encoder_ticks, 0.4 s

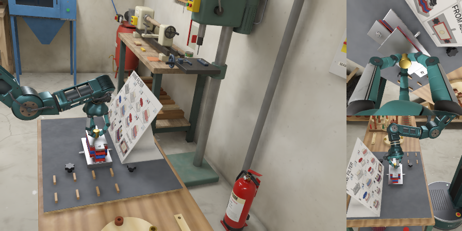R joints -10 32 73 39 -103 96, 533 145 119, 2 -3 -100, 24 -97 3, 15, tips 0 -15 152, 15 9 152, -14 8 152. Torso joints 736. Base. Camera 304 -897 757, 44 78 -44, 90 -42 14
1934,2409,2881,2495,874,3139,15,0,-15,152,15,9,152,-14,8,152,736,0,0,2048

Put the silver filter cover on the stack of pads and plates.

1942,2421,2860,2509,868,3137,1,0,4,141,-13,-3,134,15,-4,133,736,0,0,2048
